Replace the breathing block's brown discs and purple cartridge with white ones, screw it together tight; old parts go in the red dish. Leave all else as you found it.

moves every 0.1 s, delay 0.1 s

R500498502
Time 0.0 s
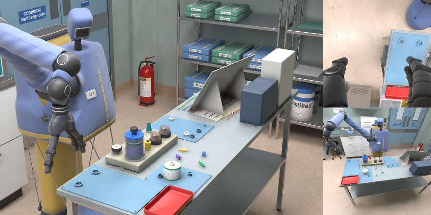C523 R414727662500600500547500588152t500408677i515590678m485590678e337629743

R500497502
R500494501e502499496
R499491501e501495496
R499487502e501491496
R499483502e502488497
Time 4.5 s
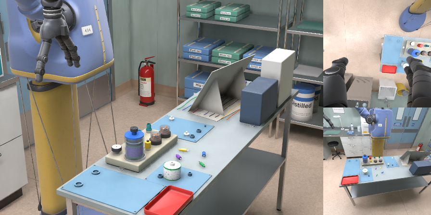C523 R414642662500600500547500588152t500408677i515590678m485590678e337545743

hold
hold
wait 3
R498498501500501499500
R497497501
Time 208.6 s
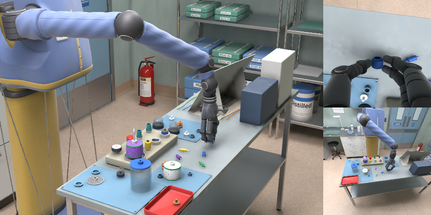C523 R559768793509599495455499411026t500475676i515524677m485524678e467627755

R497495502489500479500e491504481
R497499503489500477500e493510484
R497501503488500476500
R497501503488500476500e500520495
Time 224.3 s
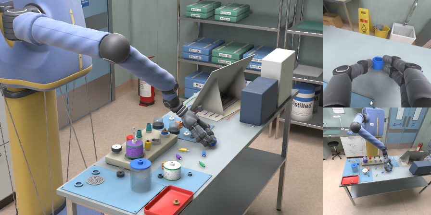C523 R560772794572565478472499404024t500477676i515524678m485524678e455645733

hold
hold
hold
hold
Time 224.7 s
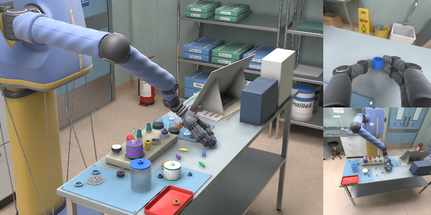C523 R560772794572566478472499404024t500477676i515523678m485524678e455645733

hold
Rt500506498i500496499m500495498
Rt500502500i500499500m500498500
Rt500499500i500501500m500501500
Rt500498500i500502500m500502500
Rt500497500i500504500m500503500
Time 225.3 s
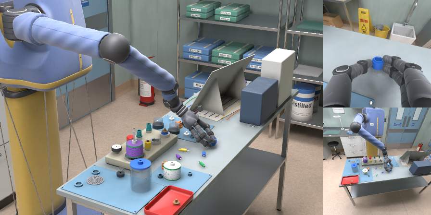C523 R560772794572566478472499404026t500476677i515524678m485525678e455644733

Rt500495500i500505500m500504500
Rt500490500i500508500m500507500
Ri500506500
hold
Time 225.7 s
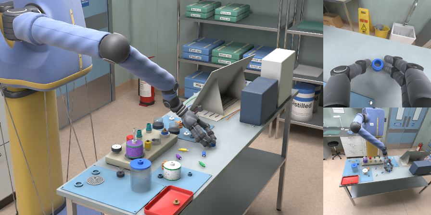C523 R559772794572566478472499404036t500471677i515529678m485529678e455644733

hold
hold
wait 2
R500495502
R500491502500500501500
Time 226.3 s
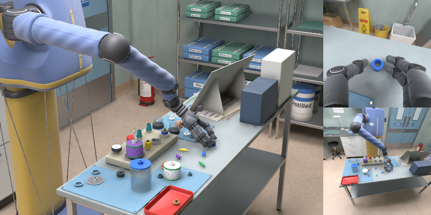C523 R559772794572566478472499404046t500465677i515533678m485533678e455644733

R500486501501500504500
R500483501503500508500
R502482500504500514500
R503484501507502519500
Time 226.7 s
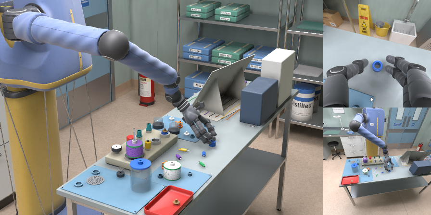C523 R559767794567572480472500404046t500465677i515533678m485533678e454641732

R503489501515513519500
R502494500520524518500
R502498500521531519500
R502497501520533520500
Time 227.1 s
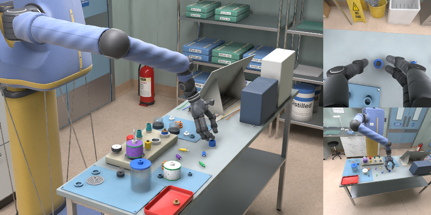C523 R560764793542590487451511414046t500465677i515533678m485533678e455640733

R502497502517534519500
R502498501513532518500
R501499501509527516500e521506533
R501499501505521513500e518494533
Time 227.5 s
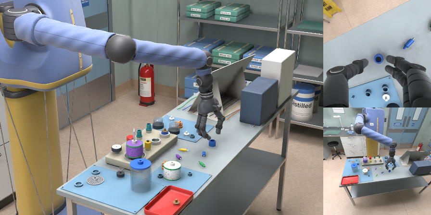C523 R560764794513599496415509448046t500465677i515533678m485533678e460647741

R501498501503513509500e516492527
R500498501501508505500
R500498500500504502500e507494512
R499499501500501501500
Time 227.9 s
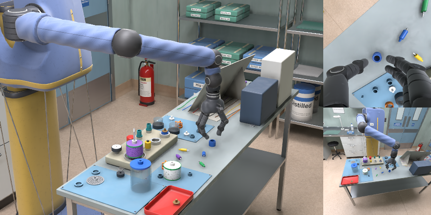C523 R560764793501600499406501465046t500465677i515533678m485533678e465644750

hold
hold
hold
R502507501
R503515500
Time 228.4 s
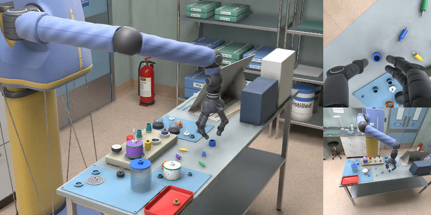C523 R560764793500600499406500465046t500465677i515533678m485533678e466642751

R502519500
R501516501
R500509501
hold
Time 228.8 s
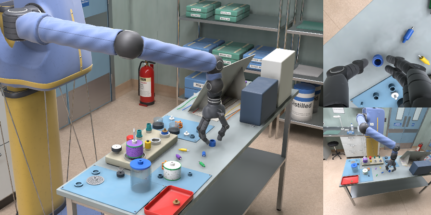C523 R561771793500600499406500465046t500465677i515533678m485533678e467647754

hold
hold
Rt500505500i500496500m500496500
Ri500495500m500495500
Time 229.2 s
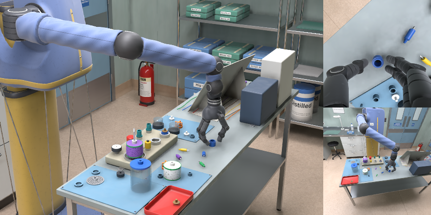C523 R561771793501600499406500465046t500465677i515533678m485533678e467647754

Rt500505500m500495500
Rt500505500i500495500m500495500
Rt500505500i500495500m500495500
Rt500505500m500495500
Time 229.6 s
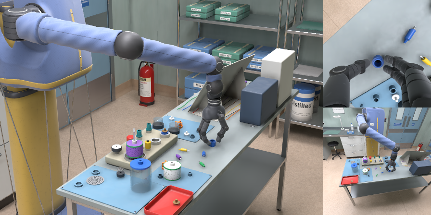C523 R561771793501600499406500465034t500471677i515527678m485527678e467647754

Rt500505500i500495500m500495500
Rt500505500i500496500m500495500
Rt500505500i500495500m500495500
Rt500501500i500499500m500499500
Rt500504498i500497499m500497499
Rt500508497i500495498m500495498
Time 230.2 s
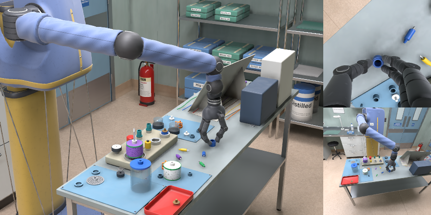C523 R561771793501600499406500465023t500476677i515523678m485522678e467647754

Rt500510496i500494497m500493497
Ri500494498
Ri500493498
hold
hold
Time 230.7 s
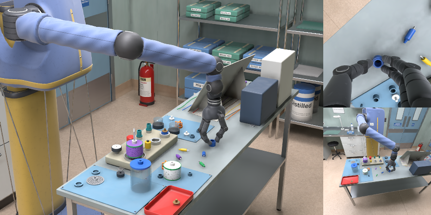C523 R561771793501600499406500465022t500478676i515522678m485521678e467647754

R496487501500501500500
R490476499500504500500
R475472495500510500500
R459477492500516500500e480475464
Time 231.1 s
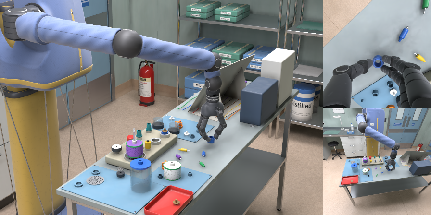C523 R558766792501600499405500469022t500478676i515522678m485521678e465644751

R445481490500521500500e473475456
R440483489500523501500e469483454
R438485488501523501500e467481457
R438487488501523501500e466483460
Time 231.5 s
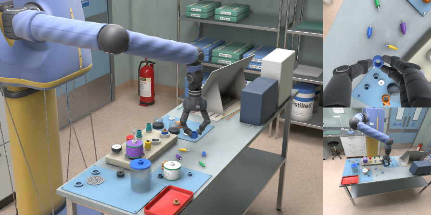C523 R536758788502600499400502498022t500478676i515522678m485521678e454635732

R438484488501524502500
R438485489501524502500e464495463
R440486489500523502500e467482470
R445488490500521501500e468482473
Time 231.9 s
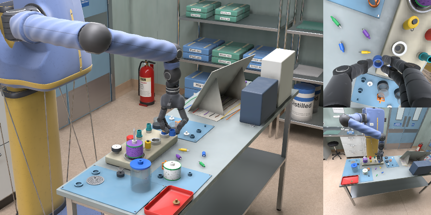C523 R511753782502600499405502531022t500478676i515522678m485521678e439629715

R457497493500515501500e475494479
R471507495500510502500e485506487
R486509498
R495504500
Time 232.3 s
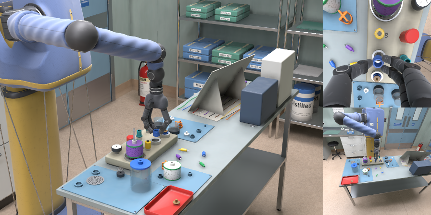C523 R495753778501600499413502549022t500478676i515522678m485521678e429625706

R499500501
R499500502
hold
hold
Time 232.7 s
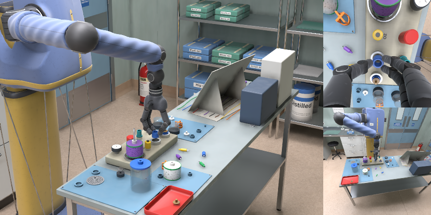C523 R495754778500600499413501549022t500478676i515522678m485521678e428626706

hold
R500500501
R500501501
R500502501
R500503502
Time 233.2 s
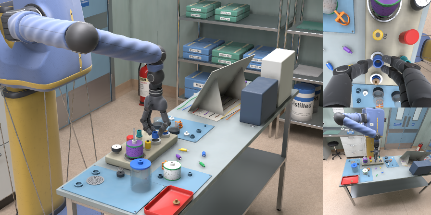C523 R495754778500600499413501549022t500478676i515522678m485521678e428626706

R500503502
R500503501
R500503501
R499504501
